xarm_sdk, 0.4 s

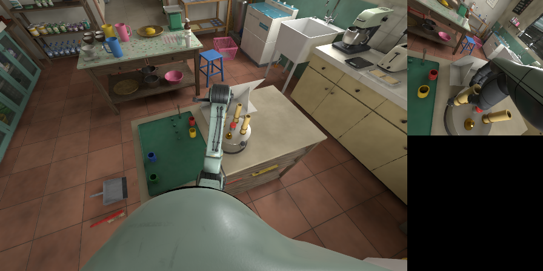R 673 -171 1072, 8 -2 -100, 94 -34 8, 21, tips 19 35 148, 31 73 150, 8 77 149, -13 52 68. Base. Head -9 54. Camera 102 -12 1653, 58 -10 -81, -16 -99 0
arm.set_servo_cartesian([673.4, -171.3, 1072.4, 175.5, -0.6, 70.1])
arm.set_gripper_position(156)
arm.move_thumb(19.2, 34.8, 148.1)
arm.move_index(31.4, 72.9, 149.8)
arm.move_middle(8.5, 77.1, 149.2)
arm.move_ring(-13.3, 52.2, 67.5)
base.move(0.0, 0.0, 0.0)
head.move(-9.4, 54.0)

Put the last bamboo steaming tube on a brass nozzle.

arm.set_servo_cartesian([614.1, -241.0, 1086.6, 175.9, -0.1, 64.6])
arm.set_gripper_position(47)
arm.move_thumb(22.4, 62.3, 138.3)
arm.move_index(28.7, 58.6, 144.9)
arm.move_middle(7.8, 64.0, 144.0)
arm.move_ring(-13.3, 52.3, 67.6)
head.move(-9.3, 54.0)
